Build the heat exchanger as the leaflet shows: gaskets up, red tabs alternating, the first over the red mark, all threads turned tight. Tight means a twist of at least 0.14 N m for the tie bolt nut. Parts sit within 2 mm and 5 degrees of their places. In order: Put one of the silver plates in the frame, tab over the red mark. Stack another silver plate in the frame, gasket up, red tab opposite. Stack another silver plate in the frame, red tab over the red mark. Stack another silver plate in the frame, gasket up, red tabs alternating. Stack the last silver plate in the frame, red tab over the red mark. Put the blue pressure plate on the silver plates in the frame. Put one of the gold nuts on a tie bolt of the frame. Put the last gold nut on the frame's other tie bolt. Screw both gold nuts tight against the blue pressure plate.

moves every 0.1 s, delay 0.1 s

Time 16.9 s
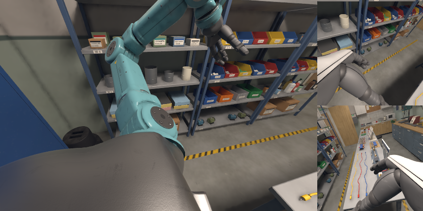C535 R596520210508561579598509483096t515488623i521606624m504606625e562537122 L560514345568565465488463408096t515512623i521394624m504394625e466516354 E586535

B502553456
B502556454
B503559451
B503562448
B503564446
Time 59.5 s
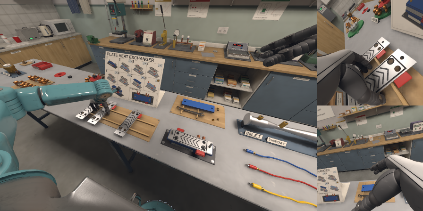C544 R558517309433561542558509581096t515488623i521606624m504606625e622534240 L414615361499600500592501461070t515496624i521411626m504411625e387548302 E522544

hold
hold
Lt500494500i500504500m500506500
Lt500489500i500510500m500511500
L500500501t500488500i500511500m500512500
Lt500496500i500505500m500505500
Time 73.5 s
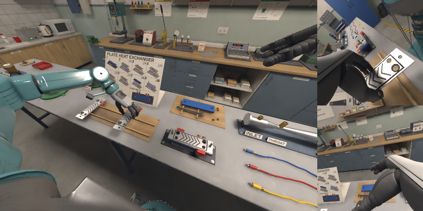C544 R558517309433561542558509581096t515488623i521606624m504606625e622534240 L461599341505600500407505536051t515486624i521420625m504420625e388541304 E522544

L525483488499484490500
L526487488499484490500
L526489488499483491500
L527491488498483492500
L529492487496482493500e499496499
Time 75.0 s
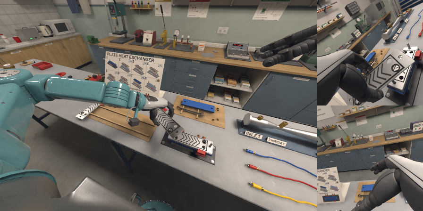C544 R558517310433561542559509581096t515488623i521606624m504606625e622534240 L507587322528596498421522444051t515486624i521420625m504420625e401541314 E522544

L531503487497482506500e560502526
L530504488498482508500e565500522
L530505488498483509500e569498515
L529506488499484510500
L528506488500484511500
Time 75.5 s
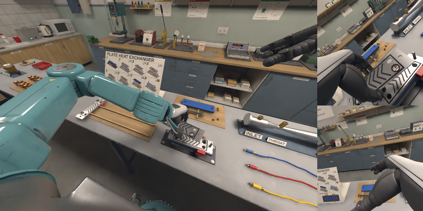C544 R558517310433561542559509581096t515488623i521606624m504606625e622534240 L523589315517598500441510420051t515486624i521420625m504420625e433542326 E522544

L525507489500486510500
L522508491500488508500
L513511494500492505500t499486498i500509499m500505499
L506513497500496503500
L502509499
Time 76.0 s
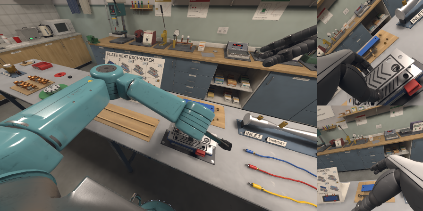C544 R558517310433561542559509581096t515488623i521606624m504606625e622534240 L534594310502600501461502408051t515486624i521420625m504420625e460543325 E522544

hold
hold
hold
L500502500t502486498
L500504499
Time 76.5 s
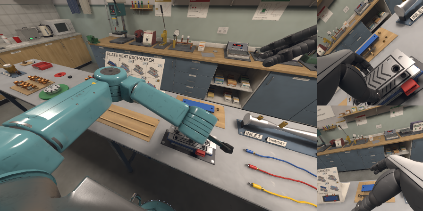C544 R558517310433561542558509581096t515488623i521606624m504606625e622534240 L535596310501600501461502408051t514486624i522420625m504419625e462545324 E522544

L500506499500499500500
L500507499e502501500
L500508500
L500508500
L500511500
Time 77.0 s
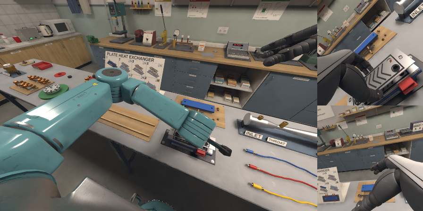C544 R558517309433561542559509581096t515488623i521606624m504606625e622534240 L535599309500600502462502407051t515486624i522420625m504420625e462545324 E522544

L500513500
L500512500
L500509500
hold
L500501500
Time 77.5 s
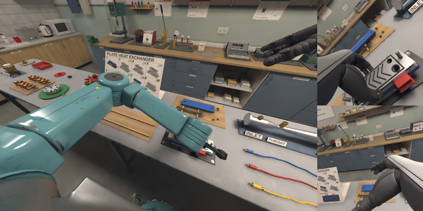C544 R558517309433561542558509581096t515488623i521606624m504606625e622534240 L535605309500600501462501407051t515486624i522420625m504420625e462549324 E522544

hold
hold
Lt501493500i500505500m500503500
L500500500t500501500i500501500m500501500
Li500499500m500499500
Lt500501500i500498500m500498500
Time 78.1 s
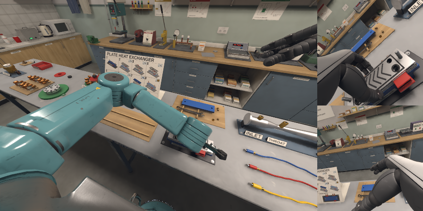C544 R558517309433561542558509581096t515488623i521606624m504606625e622534240 L535605309501600501462502407053t515487624i522420625m504419625e462549324 E522544

Lt500501500i500497500m500497500
Lt500502500i500497500m500497500
Lt500508500i500493500m500492500
Lt500507500m500494500
hold
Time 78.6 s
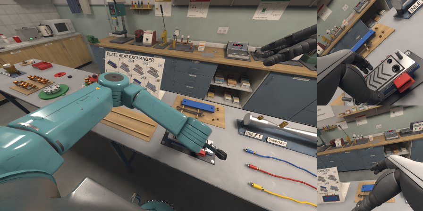C544 R558517309433561542558509581096t515488623i521606624m504606625e622534240 L535605309501600501462502407064t515492624i522414626m504413625e462549324 E522544

hold
L500501500
Li499499500
L500494500
L499482500
L492470505501497498500e492483504
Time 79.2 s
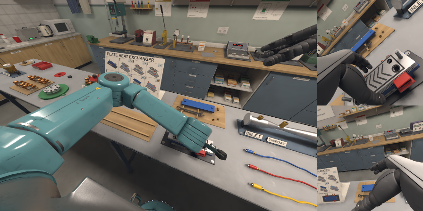C544 R558517309433561542558509581096t515488623i521606624m504606625e622534240 L535604309501600501462501407070t515496624i521411626m504411625e462549324 E522544

L480465512501492495500e478481507
L469470519502488492500e464487508
L461483523502486490500e455496506
L457493525503485489500e449503503
L455497525503484489500e447505499
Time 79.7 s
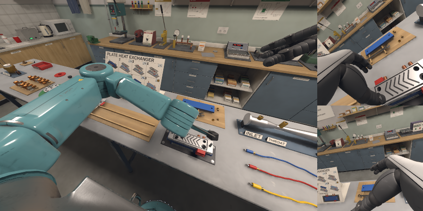C544 R558517309433561542558509581096t515488623i521606624m504606625e622534240 L523590317511599505477507403070t515496624i521411626m504411625e449543327 E522544

L453498526503484490500e445503495
L451499526503484492500
L450499526502483494500
L450498526502483495500
L449499525502484496500e452497480
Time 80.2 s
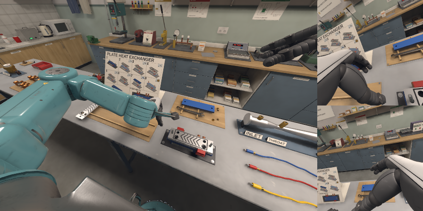C544 R558517309433561542558509581096t515488623i521606624m504606625e622534239 L499589331525596515508514401070t515496624i521411626m504411625e420545323 E522544

L449500524502484497500e455494478
L449499524501484499500
L449499524501485500500
L449500523501485500500
L449501523500485500500
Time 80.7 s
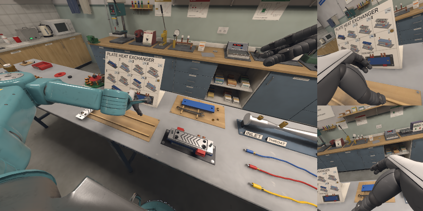C544 R558517309433561542558509581096t515488623i521606624m504606625e622534240 L472588344524594525537515408070t515496624i521411626m504411625e396543311 E522544

L449501523499485501500
L449502522498484501500
L449503520497484502500
L448504519496485502500
L447504519495485502500
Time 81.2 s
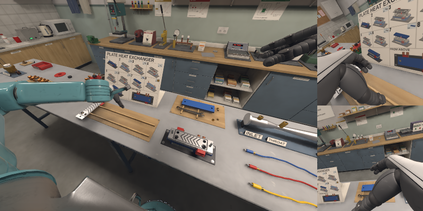C544 R558517309433561542558509581096t515488623i521606624m504606625e622534240 L444589356515595528561513422070t515496624i521411626m504411625e383541298 E522544

L447506518494484502500
L447508517492484503500
L447509515490485503500
L447509514489485503500
L447510514489485503500
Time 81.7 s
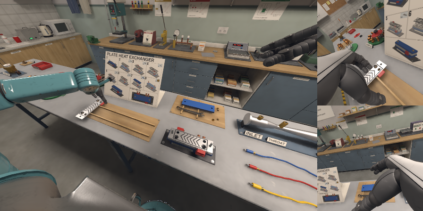C544 R558517309433561542558509581096t515488623i521606624m504606625e622534240 L416593365505598517580507440070t515496624i521411626m504411625e379540292 E522544

L452514513490486502500e505499509
L461519510491488502500
L474520507495492502500
L487520503
L496514501500499501500
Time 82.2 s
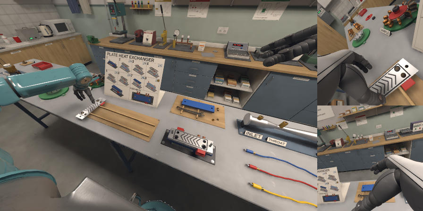C544 R558517309433561542559509581096t515488623i521606624m504606625e622534240 L393601370499600501591501459070t515496624i521411626m504411625e381540296 E522544

hold
hold
L500500500
hold
L500502500
L501506500
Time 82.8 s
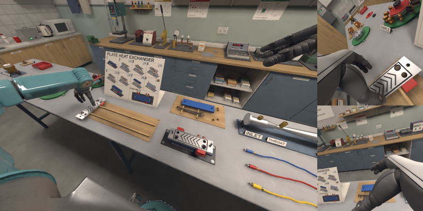C544 R558517309433561542558509581096t515488623i521606624m504606625e622534240 L392605370499600501592502460070t515496624i521411626m504411625e382541296 E522544

L501510500
L500513500
L500516500
L501517500
L501514500500501500500
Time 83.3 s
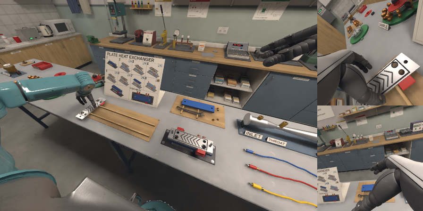C544 R558517309433561542558509581096t515488623i521606624m504606625e622534240 L392611370499600501592501460070t515496624i521411626m504411625e383542297 E522544

L501510500
L500506500
L500503500
hold
hold
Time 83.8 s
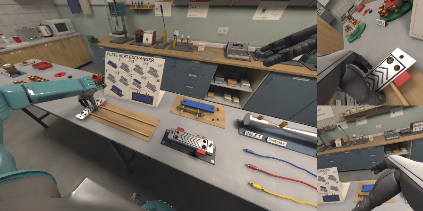C544 R558517309433561542558509581096t515488623i521606624m504606625e622534240 L393615370499600501591501459070t515496624i521411626m504411625e384544298 E522544

Lt500497500i500502500m500503500
L500500500500499499500t500491500i500508500m500508500
Lt500488500i500511500m500512500
L500500500500500500500t500489500i500511500m500510500
Lt500497500i500501500m500501500
Lt501493499i500502499m500500499
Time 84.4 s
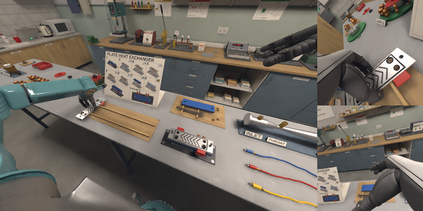C544 R558517309433561542558509581096t515488623i521606624m504606625e622534240 L393615370499600501591501460053t515488624i521420626m504420626e384544298 E522544

Lt501487498i500505499m500502499
hold
Lt500487498i500510499m500507499
L500499500t500487499m500508499
L500497500
L500494500
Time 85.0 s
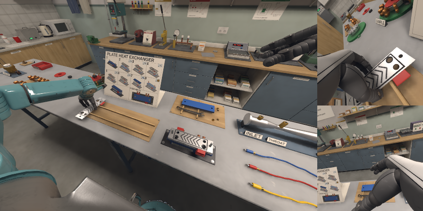C544 R558517309433561542558509581096t515488623i521606624m504606625e622534240 L393616370499600500591501459051t515486624i521420625m504419625e384544298 E522544

L501484500
L502473500501501500500
L510461498502503500500
L520456494504506501500
L534462491507510502500
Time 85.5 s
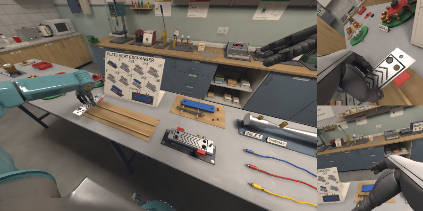C544 R558517309433561542558509581096t515488623i521606624m504606625e622534240 L394605370499600502591502458051t515487624i521421625m504420625e382541296 E522544

L543473488509514503500
L549482486510516504500
L550487485510516504500
L552489485509516502500
L553490484507516502500e509499513
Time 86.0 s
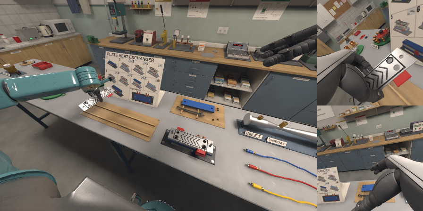C544 R558517309433561542558509581096t515488623i521606624m504606625e622534240 L416591364496598519577515438051t515487624i521421625m504420625e380540294 E522544

L553493483506516502500e511499516
L553494482505516501500
L552496481504516500500
L552496480503516500500
L552497480501515500500
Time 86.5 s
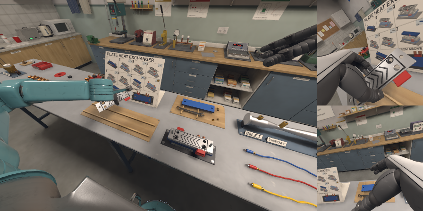C544 R558517309433561542558509581096t515488623i521606624m504606625e622534240 L444586355501595531556525421051t515487624i521421625m504420625e387541303 E522544

L552499479500515500500e528503525
L551500479500516500500e531501524
L551500479499516500500e534501523
L551500478498515500500e538504522
L551500478498515501500e541503521
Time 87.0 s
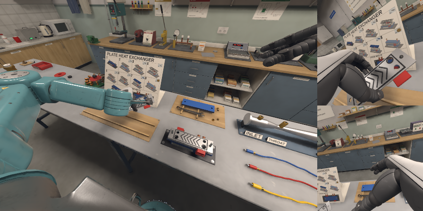C544 R558517309433561542559509581096t515488623i521606624m504606625e622534240 L472586344509595531531527409051t515487624i521421625m504420625e403543316 E522544

L550501477498516501500e542502518
L550502477497516502500e543501516
L550503475496516503500e545501513
L550503475495516504500e546501510
L549504474494516505500t500485498m501505499e547501506
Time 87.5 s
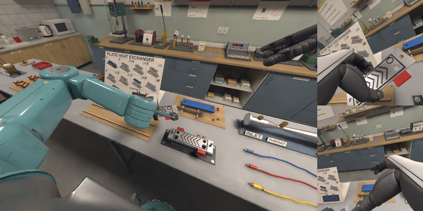C544 R558517309433561542559509581096t515488623i521606624m504606625e622534240 L499587331513596523504523403051t515487624i521421625m504420625e426544325 E522544

L548506473493516506500e546500504
L548506472492516507500e546498501
L547506472492516507500
L542506475493514506500
L535508479494512505500
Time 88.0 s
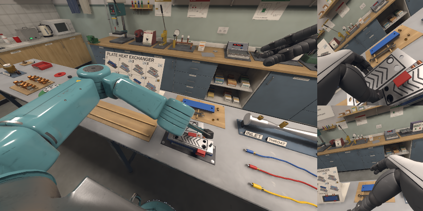C544 R558517309433561542559509581096t515488623i521606624m504606625e622534240 L524590317506600507473509404051t515487624i521421625m505420625e451544326 E522544

L522511487496508503500
L510513494498504501500
L503509498
hold
hold
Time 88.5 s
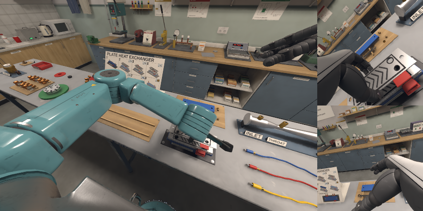C544 R558517309433561542558509581096t515488623i521606624m504606625e622534240 L534595310501600501461501408051t515487624i521421625m505420625e461547324 E522544

hold
L499502500
L499504500
L499506500499499500500
L500507500e500501500
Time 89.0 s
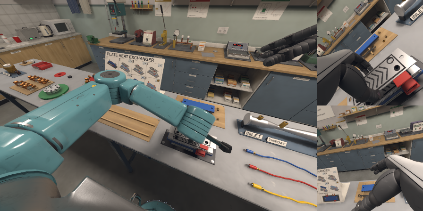C544 R558517309433561542558509581096t515488623i521606624m504606625e622534240 L534596310501600501461501408051t515487624i521421625m505420625e461547324 E522544

L500507500
L500507500
L500510500
L500512500
L500511500
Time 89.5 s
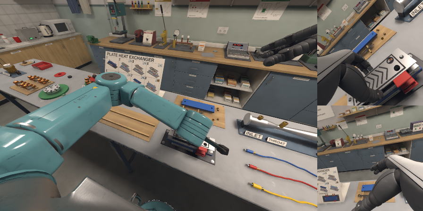C544 R558517309433561542559509581096t515488623i521606624m504606625e622534240 L534601310501600500462500408051t515487624i521421625m505420625e461549324 E522544

L500508500
L500504500t502485498
hold
hold
L500501500t501489499i500506500m500504500
Lt500496500i500502500m500501500
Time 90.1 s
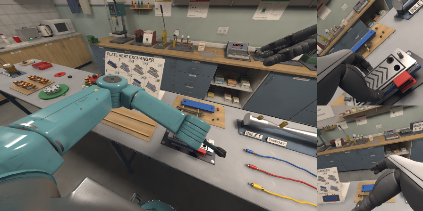C544 R558517309433561542558509581096t515488623i521606624m504606625e622534240 L534604310501600500462500408051t515486624i521421625m505420625e461551324 E522544

L500501500t500501500i500499500m500499500
L500499500t500501500i500499500
L500489501t500502500i500498500m500498500
L500477504501500499500t500502500i500498500m500498500
L501471517503500494500t500506500i500494500m500494500e487483505
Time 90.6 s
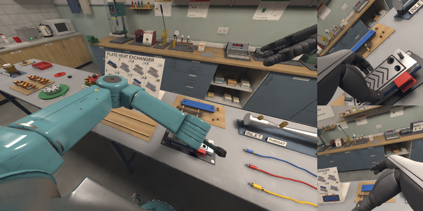C544 R558517309433561542558509581096t515488623i521606624m504606625e622534240 L534603310501600500462500408055t515488624i521419625m505419625e461551324 E522544

L502474532504500489500t500508500i500492500m500492500e474486507
L503485544505500486500e467496506
L503498551505500486500e466506503
L504503553504501488500e470508501
L505503553503501489500m499499500e476506500
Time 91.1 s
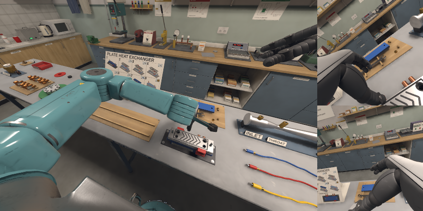C544 R558517309433561542558509581096t515488623i521606624m504606625e622534240 L536593328519598507463514408071t515496625i521411625m505410625e448547326 E522544

L505502554501501491500e484504500
L505502555499501494500e491502500
L506504555497500496500
L507505555495500498500
L507508554491500500500e520495500
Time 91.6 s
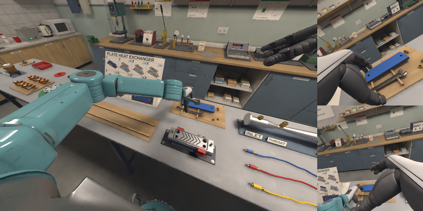C544 R558517309433561542559509581096t515488623i521606624m504606625e622534240 L539594356532595507464518409072t515497625i521410625m504410625e441548326 E522544

L507511553489500502500
L506516544490500502500
L505522533492501502500
L503522518495500501500
L502518506
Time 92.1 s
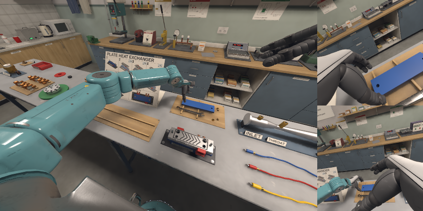C544 R558517310433561542559509581096t515488623i521606624m504606625e622534240 L542601380529595490463502407072t515497625i521410625m504409625e456549325 E522544

L501510501500500500500
hold
hold
hold
hold
hold
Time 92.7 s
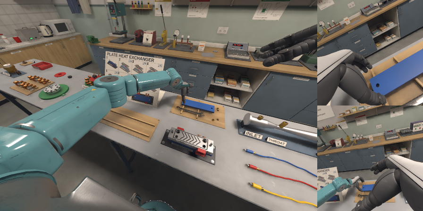C544 R558517310433561542558509581096t515488623i521606624m504606625e622534240 L543606382529595489463500407072t515497625i521410625m504409625e459552324 E522544

R498500500499500502500
R494500501498498506500
R487500502496496511500e499503503
R481500503493495517500e498502504
R475498502490494524500e497505506 L500500500
R471495503487494531500e497506506
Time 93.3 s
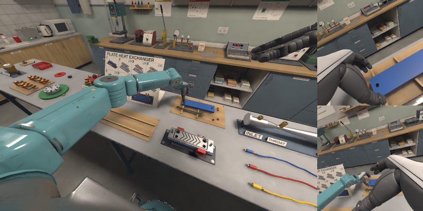C544 R552517310422552535552522582096t515488623i521606624m504606625e622535241 L543606382529595489463500407072t515497625i521410625m504409625e459551324 E522544

R469490503484494537500e496509508
R470483505479494543500e495510509
R474476507474494549500e494512510
R481470512470495553500e494513509
R492466519465496557500e492515511
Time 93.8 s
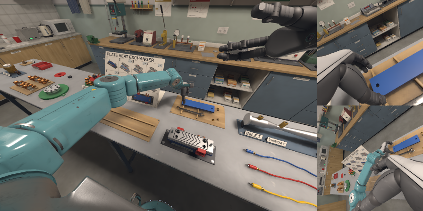C544 R536507311402495517508572569096t515488623i521606624m504606625e619539246 L543606382529595489463500407072t515497625i521410625m504409625e459551324 E522544

R504465529460497560500e492516510
R518469540455498563500e490517512
R531477552452498565500e489518512
R543492562450498567500e489518511
R551512569448499568500e489518509
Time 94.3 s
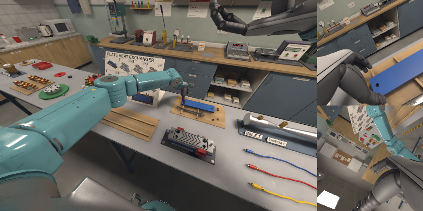C544 R542488330451427548420560508096t515488623i521606624m504606625e614547252 L543606382529595489463500407072t515497625i521410625m504409625e459552324 E522544

R556533571448500568500e488519509
R555554568449501567500
R551572562450502565500
R544586552452505562500
R535593540455507558500
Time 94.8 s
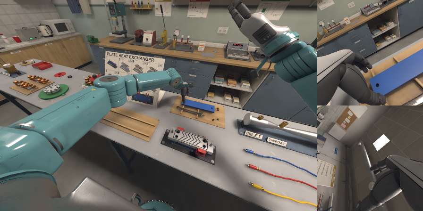C544 R573511368516488598418443506096t515488623i521606624m504606625e608556256 L543606382529595489463500407072t515497625i521410625m504409625e459551324 E522544

R526596527459510553500
R518592515462511548500
R511586505465512542500e492507504
R506576497468512536500e494503503
R501565492472512530500e494503503
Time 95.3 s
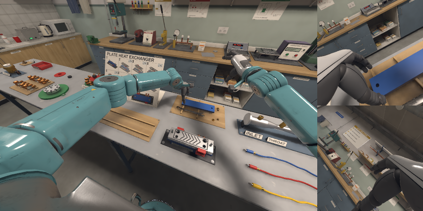C544 R585562380503568573495427568096t515488623i521606624m504606625e602562259 L543606382529595489463500407072t515497625i521410625m504409625e459551324 E522544

R498554490477510525500e495504503
R497541490482509519500e496503502
R497529491486507514500e497502502
R498517494491504508500e498501501
R499508497496502504500e499500501
